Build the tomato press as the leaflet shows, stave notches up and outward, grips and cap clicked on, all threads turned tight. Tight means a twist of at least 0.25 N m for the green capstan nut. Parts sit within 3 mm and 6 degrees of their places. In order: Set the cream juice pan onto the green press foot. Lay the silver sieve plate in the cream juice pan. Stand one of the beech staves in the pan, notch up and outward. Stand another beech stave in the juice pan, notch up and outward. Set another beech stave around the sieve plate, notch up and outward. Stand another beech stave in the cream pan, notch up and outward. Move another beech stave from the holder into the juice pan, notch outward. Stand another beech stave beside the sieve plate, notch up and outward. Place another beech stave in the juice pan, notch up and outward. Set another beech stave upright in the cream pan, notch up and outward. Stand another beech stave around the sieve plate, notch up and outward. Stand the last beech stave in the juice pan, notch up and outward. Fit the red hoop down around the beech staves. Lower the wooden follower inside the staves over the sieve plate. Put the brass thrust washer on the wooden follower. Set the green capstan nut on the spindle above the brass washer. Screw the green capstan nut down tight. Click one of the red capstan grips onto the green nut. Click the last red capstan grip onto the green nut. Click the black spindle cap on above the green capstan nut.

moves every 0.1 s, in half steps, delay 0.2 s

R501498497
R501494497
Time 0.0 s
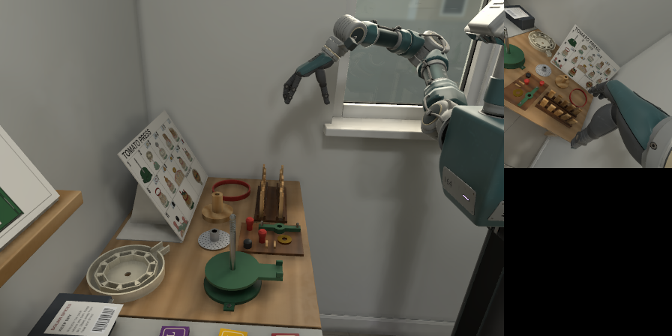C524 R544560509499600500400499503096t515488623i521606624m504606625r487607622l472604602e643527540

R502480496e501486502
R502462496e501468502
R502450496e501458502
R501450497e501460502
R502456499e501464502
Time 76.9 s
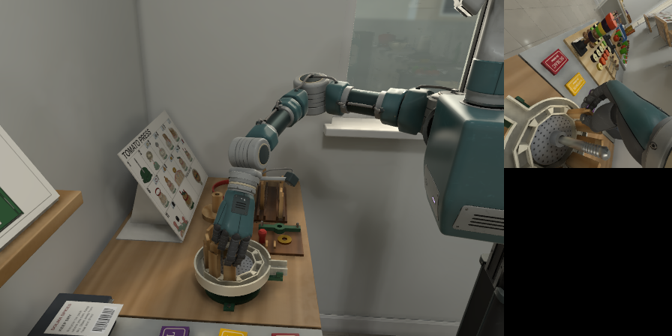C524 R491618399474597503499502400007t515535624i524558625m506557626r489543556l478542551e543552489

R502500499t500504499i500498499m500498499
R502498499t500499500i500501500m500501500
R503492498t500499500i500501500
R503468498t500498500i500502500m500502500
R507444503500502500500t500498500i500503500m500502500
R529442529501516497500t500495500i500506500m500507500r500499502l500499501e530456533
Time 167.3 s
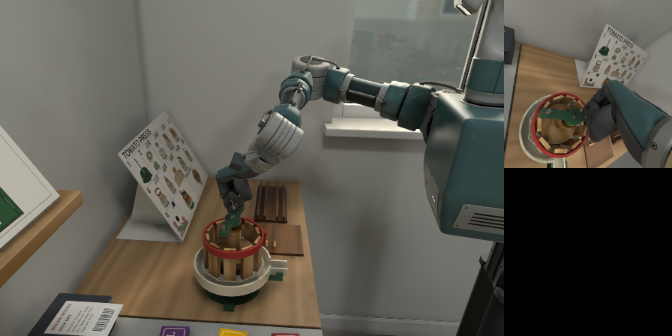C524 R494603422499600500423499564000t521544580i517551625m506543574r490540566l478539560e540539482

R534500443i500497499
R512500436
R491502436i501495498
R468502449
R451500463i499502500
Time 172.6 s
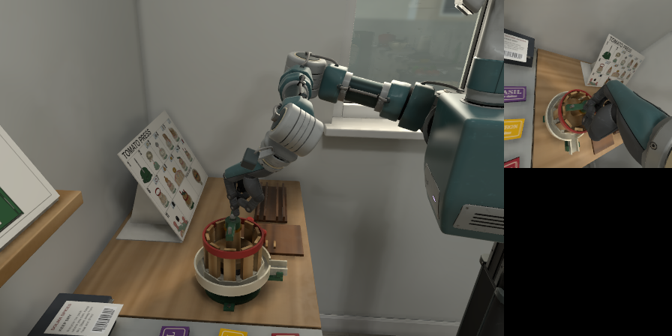C524 R496594404499600500423499563011t519535611i517573629m505550601r490540566l478539560e533536468

Rt499482497m501527501
Rm500510499
hold
hold
hold
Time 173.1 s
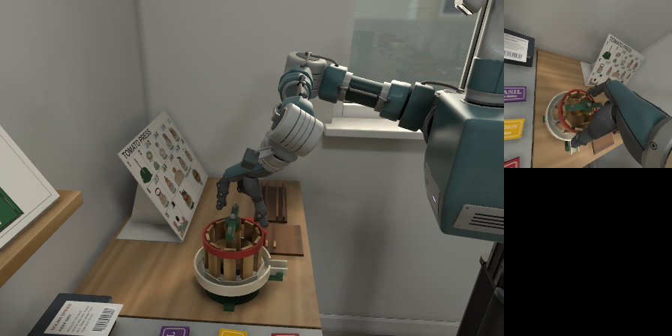C524 R496594404499600500423499563096t515488623i523601626m506606625r490540566l479539560e533536468

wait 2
R524498510500504500500t500507502i500501500m500498500e508482509
R546500525500508500500t500513502i500495500m500492500e517464518
R556506537500512500500t500516501i500491500m500488500e521462524
R553516544500512500500i501491499m500488500e523464528
R544528550500514500500t500509499i501491499m500488500e522482533
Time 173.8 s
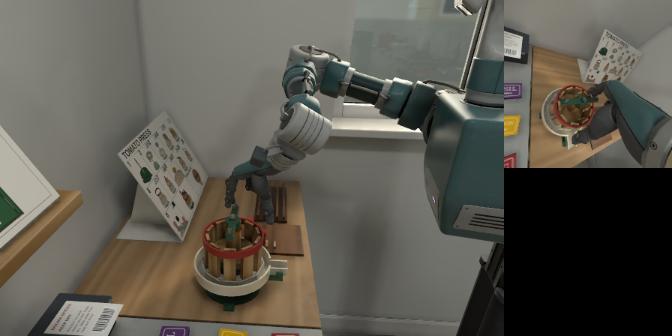C524 R503594409499600500426499567082t515500625i523595626m506599625r490540566l479539560e536530472

R535536556502514499500t500511500i500490500m500488500
R524546556502514499500t500513500i500488500m500488500
R515550558502514499500t500505500i500489500m500488500
R505554557500512500500t500503500i500495500m500495500
R502556557500512500500t500502500i500497500m500496500
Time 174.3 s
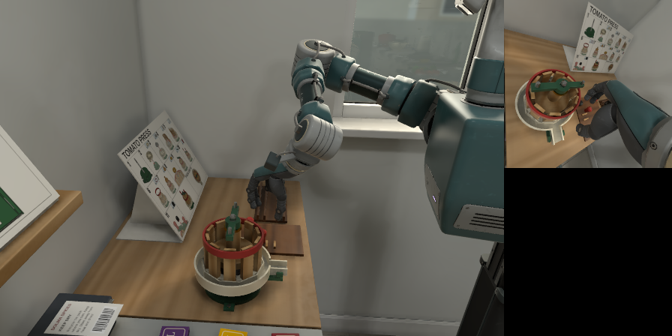C524 R511604424499600500435499576048t515516624i524578625m506579626r490540566l479539560e541532481

R500558558500512500500t500503500i500498500e520530537
R500558558500514500500t500508499i499494499m500494499r500500499l500500499
R500556558500514500500t500501500i500499500m500499500l500500499
R500556558500512500500l501500500
R500552553501512502500l500500501e525542534
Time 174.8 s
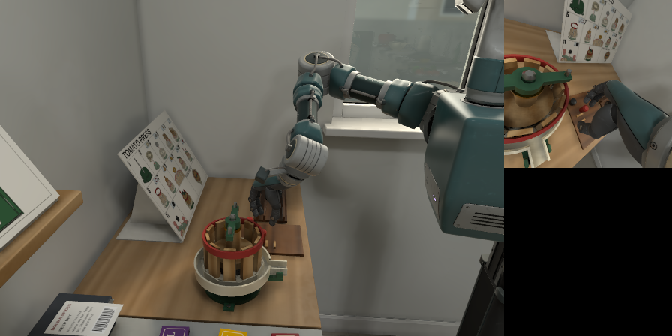C524 R510620439500600500444500583036t515521624i523573625m506573625r490540566l479539559e547541491

R501550548501510502500e522540526
R501542540502510499500
R501532533500508500500
R501518519
hold
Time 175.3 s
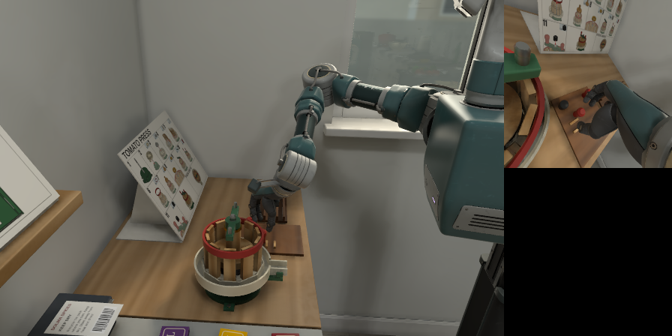C524 R510632452500600500451500587041t515519624i524574625m506575625r490540566l478539560e552549498

hold
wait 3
R501498497
hold
hold
R501514497t500506500i500494500m500494500
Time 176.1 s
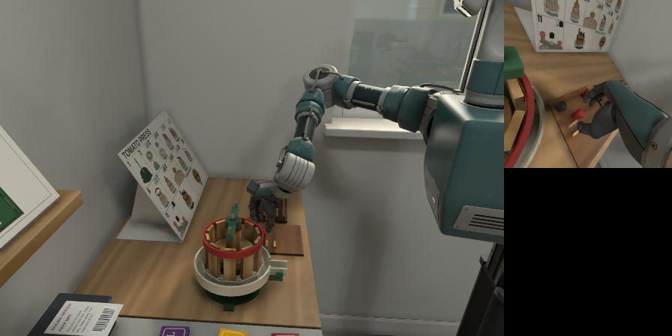C524 R510632453499600500452500588041t515519624i524574625m506575625r490540566l478539560e552549498

R501528497t500512500i500488500m500489500
R501534497502500499500t500512500i500488500m500488500
R501526497t500503499i500498499m500498499l501500499
R502516499t500507498i499496499m500496498r500501499l501500498
R503506498t500507498m500496499r500500498l501500497
Ri499495499m500495499r500500497
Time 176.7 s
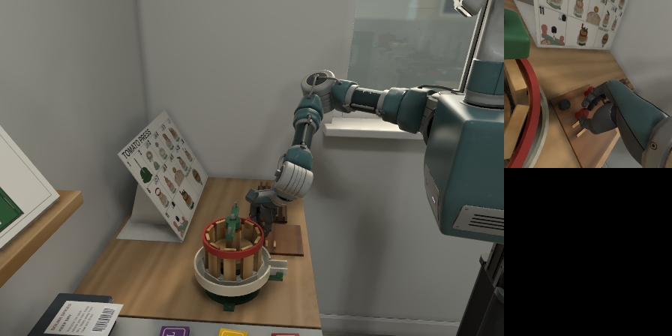C524 R510639453500600500452499588020t515529624i524564625m506565625r490540566l479539559e551553497

Rt501508498m500495499r500500497l500500497
Rt501510498i500496499m500495498r500500497
R501498497t501511497m500494498r500500497l500500498
R501486497t501512497i500495499r500500497l500501498e501486504
R501468497t501513496i499494498m500493497l501501498e505476504
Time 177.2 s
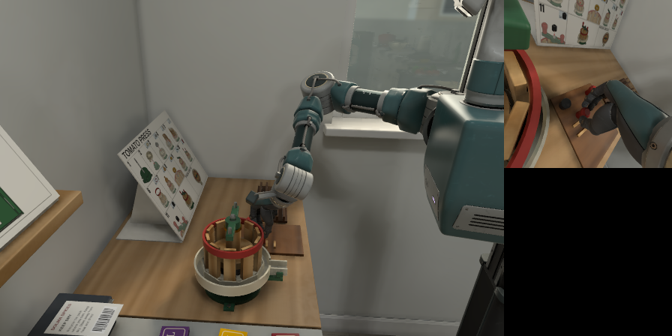C524 R510639453500600500452499588017t516531624i524562625m506563625r490540561l479539555e551553497

R496446491e502468499
R489430481m500492497r499501498l500501498e499460498
R480416467e490458485
R475410459e484454477
R473412456r500501499l500501499e483458475
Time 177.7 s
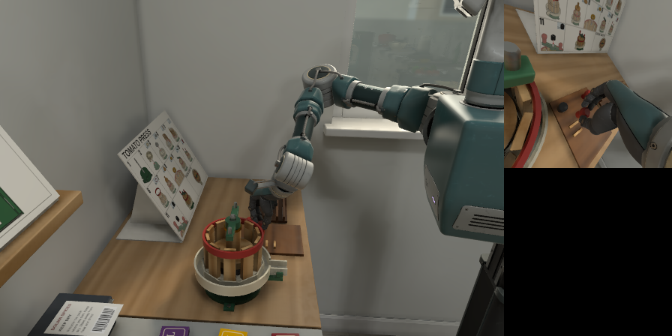C524 R508627451499600500452499588016t516531624i524561625m506563625r490540558l479541552e550544496

R471410457e484454472
R472412459e484454470
R473414456r500502499e485454467
R469416451e485444460
R467422447e484436448
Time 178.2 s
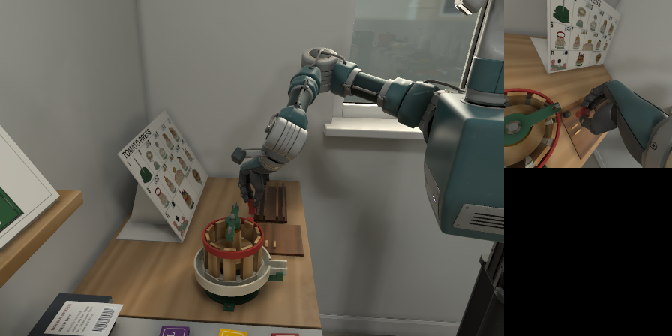C524 R501604440500600500452500588016t516531624i524561625m507563625r490542557l478542551e546533488

R465446444e478454442
R467472447
R479490466
hold
hold
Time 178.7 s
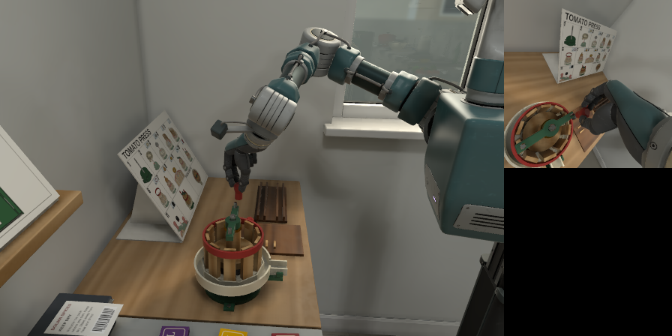C524 R492590427500600500452500588016t516531624i524561625m507563625r490543556l478542551e541523476

hold
hold
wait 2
R501500497
hold
hold
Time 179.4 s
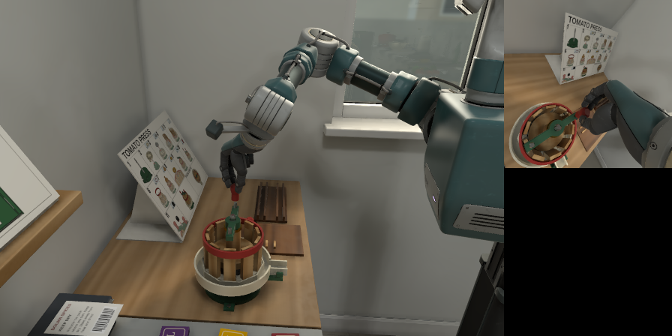C524 R492590426500600500452500588016t516531624i524561625m507563625r490543556l478542551e541523476

R502500496
hold
R502506499
R500514500499500496500
R501522502
R502526499501500497500
R503522498
hold
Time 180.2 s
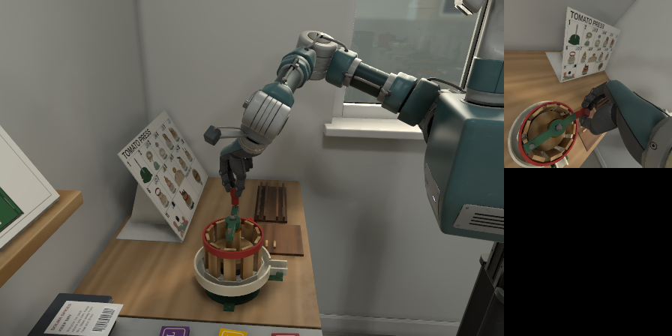C524 R492594427502600500452501588016t516531624i524561625m507563625r490543556l478542551e540526476

R501502497
hold
hold
Rt500506498i499497499m500496499
R502500499t500501500i500501500m500499500
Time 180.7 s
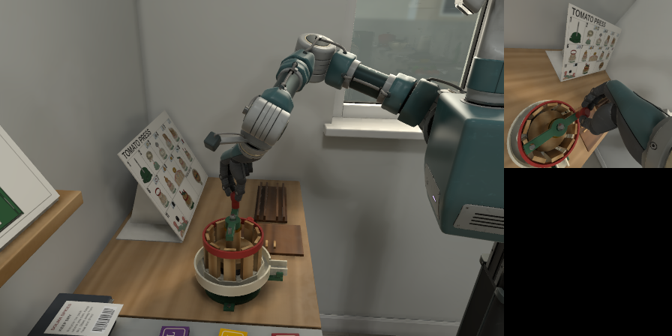C524 R492595427502600500452501588016t516531624i524561625m507563625r490543556l478542551e539527476

Rt500499500m500501500
R502496496t500499500i500502500m500502500
R503484493499500503500t500498500i500502500m500503500
R505470489501500504500t500498500i500503500m500503500
R511468481501500504500t500497500i500504500m500503500r500499501l500500501e502478489
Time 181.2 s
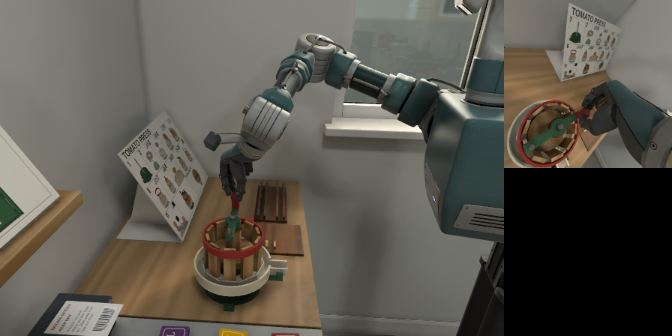C524 R492594426502600500452501588021t515528624i524563625m507566625r490543556l478542551e540526476

R515478473i500504500r500498504l501498503e501472480
R514492474t500498500r500499503l501497504e500474478
R509502482i500502500m500501500r500499506l501498505e499480481
R506516491l500499504
R502524496t500499500l500500503
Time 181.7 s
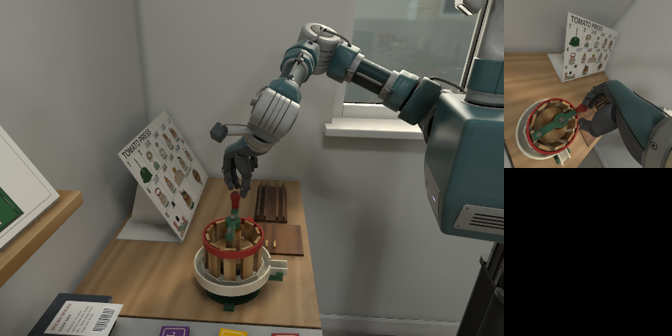C524 R494590422500600500452500588028t515525624i524568625m507569625r490541560l479539555e540520472

R502520499r500500502
Ri500501501r500500502l500500502
R502496496
R502482499i500502501m500503502r500499501
R495482511
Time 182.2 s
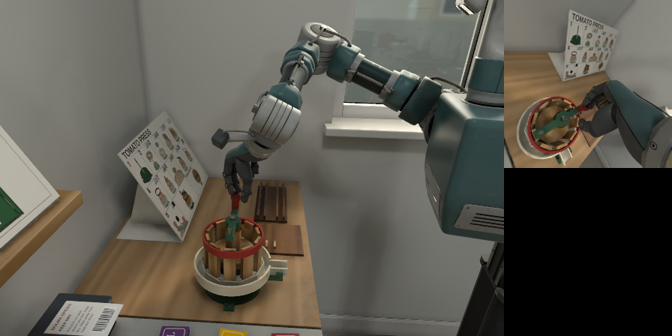C524 R494592422499600500452499588029t515525624i524568625m506568624r490541565l478539559e540521471

R491490518r500500501
R490508521m500499500
R491518516
R496522508
R500520500
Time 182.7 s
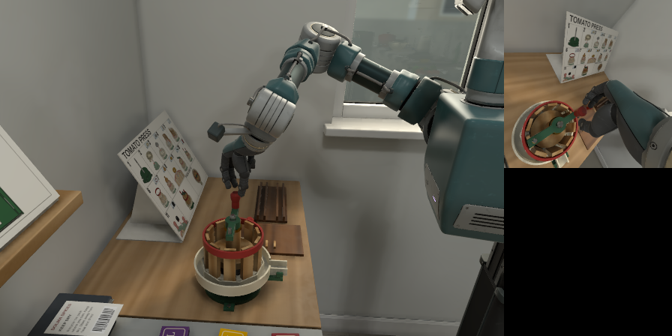C524 R492592426500600500452500588030t515524624i524569625m506569626r490540566l478539560e541521474

R501514497
hold
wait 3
R503500498t500502501i500497500m500496500
R503502498t500507501i500495500m500494500
R501504497t500510500i500495500m500494500
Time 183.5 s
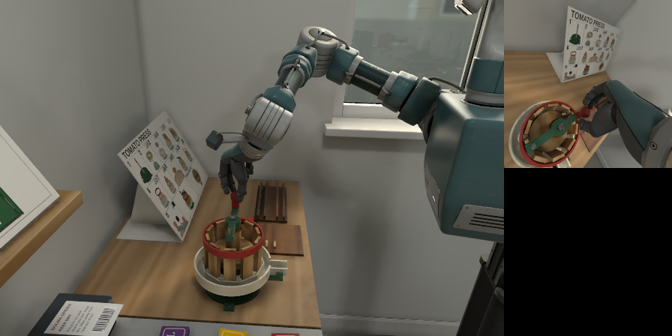C524 R492595426500600500452500588030t515524624i524569625m506569626r490541566l478539560e540523474

R501504497t500506500i500494500m500494500
Rt500500499i500494500m500499499
Rt500505498i500498499m500496498
R502496496t501514496i499497498m499493497r500500498l501501498
R502492496t502520494i499495498m499490496r500500497
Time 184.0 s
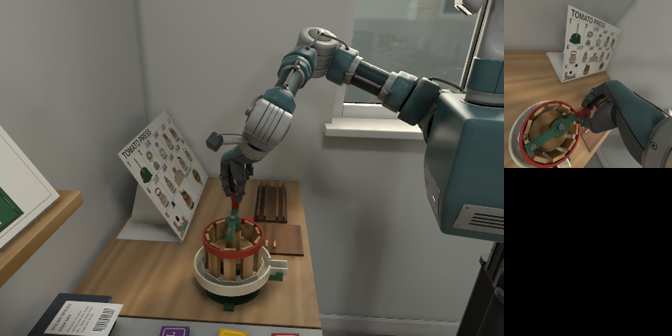C524 R492595426500600500452500588018t515529625i524561626m507564626r490541566l478539560e540523474

R502490496t501515496i499496499m500491497l501500497
R502494499i499495499r500500497l500500497
R502496499t500513496r500500497
Rr500500497l500500498
Rm499490496r500500497l501501498
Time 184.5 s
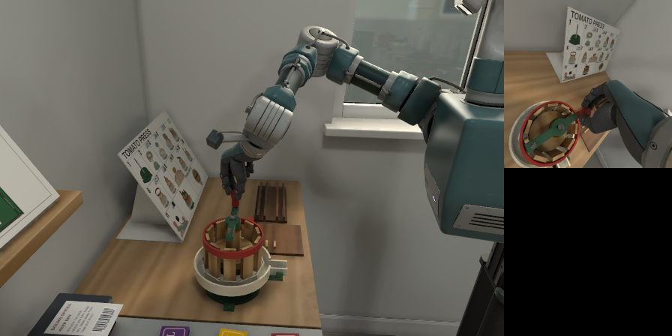C524 R492594426500600500452500588015t516532624i524561625m507565626r490540562l479540556e540523475

hold
R501498497t500512496i499496498r500501497l500501498
R501486497m500491497l500500498e503488498
R501474497t499511497i499497499l500500498
R502478496m500492497r499501499l500501499
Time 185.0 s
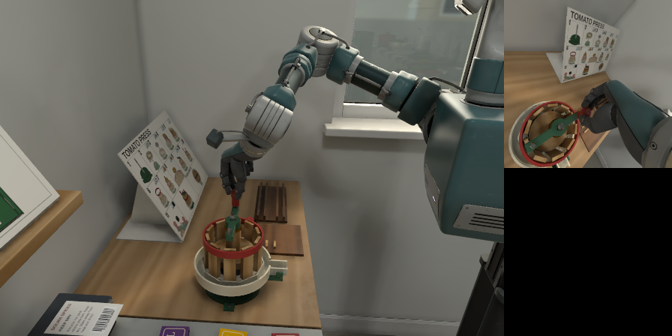C524 R492594426500600500452500588015t516532624i524561625m506564626r491541558l479541553e541522474

Rt499510497r499501499
Ri500497499
Rr500501499
R501502497t499510497i500498499
R499506498501500494500
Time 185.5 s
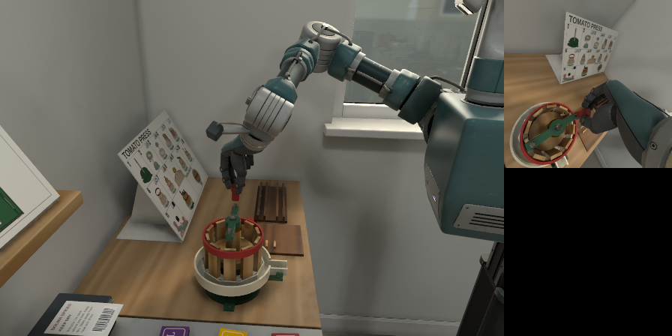C524 R492590426500600500452500588016t515532624i524561625m506565626r490542556l478542551e541520474

R497512499502500492500
R499514498
R501516497501500497500
R502518496
R502518496
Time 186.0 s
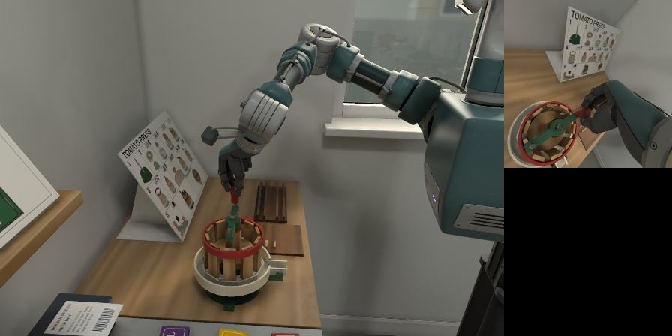C524 R491593426504600501452501588016t515532624i524561624m506565626r490543556l478542551e540522474

R501512497
R502504499
hold
Rt500512496m500491496
Rt500509497m500493497
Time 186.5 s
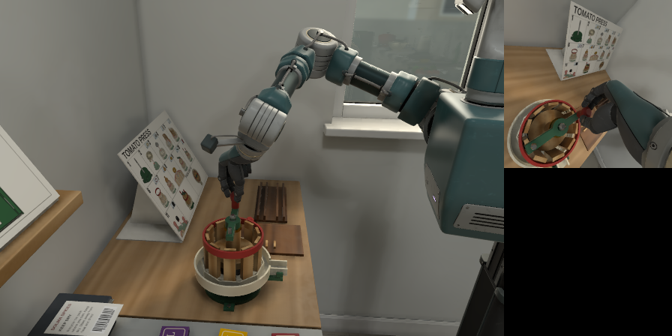C524 R491596426504600501452501588016t515532624i524561624m506564626r490543556l478542551e539523473

Rt500503499i500499500m500498499
R502500499t500499500i500501500m500501500
R502498499t500499500i500502500m500501500
R502494496t500498500i500502500m500502500
R504480495499500506500t500498500i500503500m500502500
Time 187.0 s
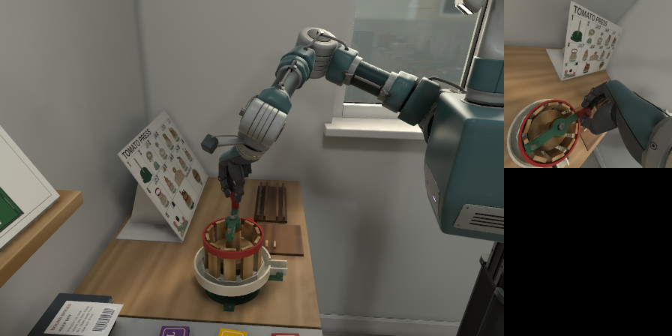C524 R491596426504600501452502588018t515531624i524562624m506566626r490543556l478542551e539523473

R509468492500500510500t500495500i500505500m500504500r500499501l500499501
R513468484r500497503l500498504
R516478474i500503501m500501500r500498506l500499503
R512490475l501498503
R509502482t500499500r500500503l501499504
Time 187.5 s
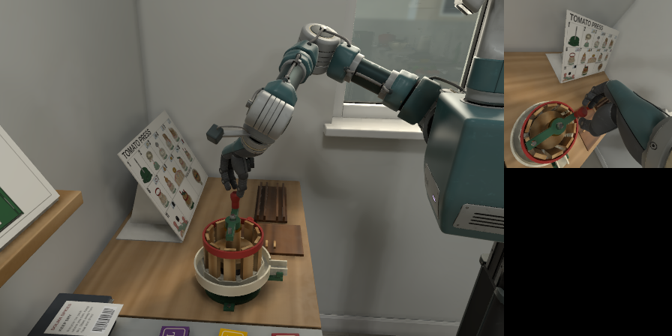C524 R493590425500600500452500588028t515525624i524568625m506570626r490540558l478540554e540520473

R506518491i500501500m500500499r500500502e496504493
R504528495r500500502l500501503
R501522497r500500502l500500502
R502514496m501501501r500500502
R502496499m501502502r500500502
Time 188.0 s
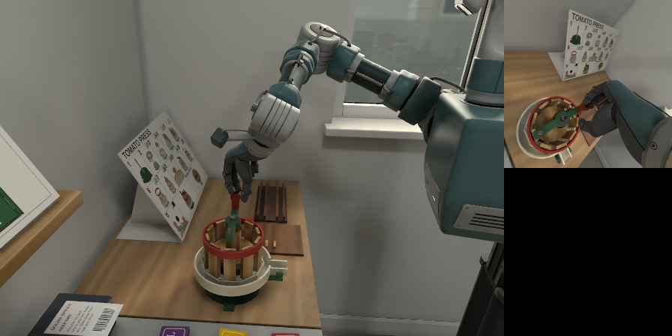C524 R494592422499600500452499588028t515525624i524568625m506568624r490540564l479539559e539521471

R501482502i499502501
R495482511m501502502
R491490518
R491506518i500499500m500499500
R491518516m499499499
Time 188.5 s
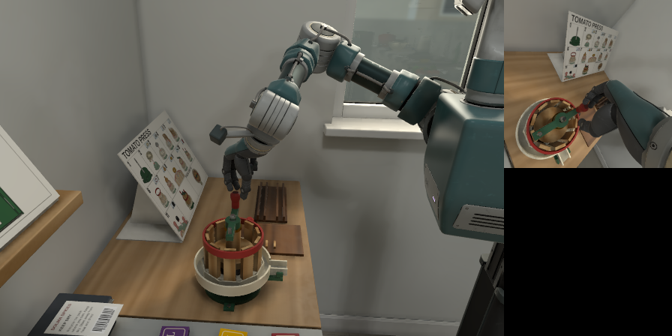C524 R493590423500600500452500588030t515524624i523570626m507570626r490540566l479539559e541520473

R496524508
R498522501
R502512496
R502504496
hold
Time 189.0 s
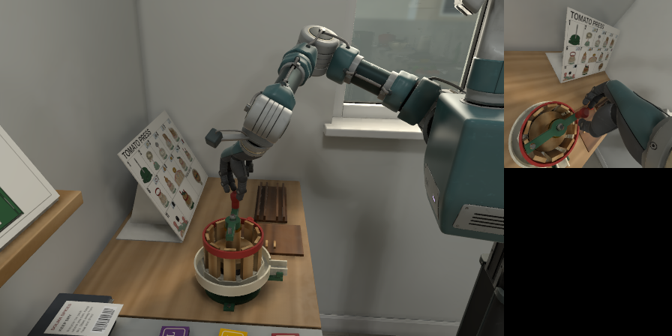C524 R492595426500600500452500588030t515524624i524569626m506569625r490540566l479539559e540523474

hold
R502502499t500505500i500494499m500495500
Rt500510500m500490500
R502504496i500495500m500496500
Rt500499500i500496500
R502502496i500496500m500500499
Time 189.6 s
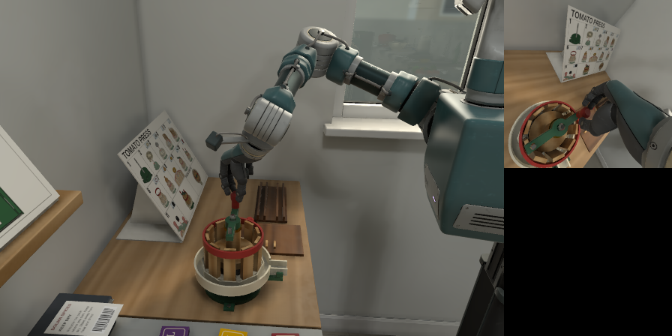C524 R492595426500600500452500588019t515530624i524564625m506564626r490540566l479539559e540523474

Rt500505499i500499500m500496499
R502496499t501514497i499497499m500493498r500501498l500501498
R502492499t502519495i499494498m500491497r500500497l501500497
R501492497t501517495i499493497m500490496r500500497l501501497
R501494497i499492497m500489496r500500497l501501497
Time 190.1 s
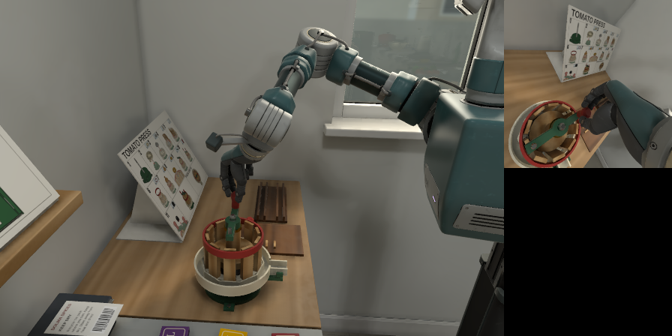C524 R492595426500600500452500588016t515532624i523561625m506564626r490541565l478539558e540523474

Ri499493498r500500497
Rt500513496i499496499m499490497r500500497l500500498
Rr500500497l500500498
Rl500500498
R502496496m500491496r500501497l500501498
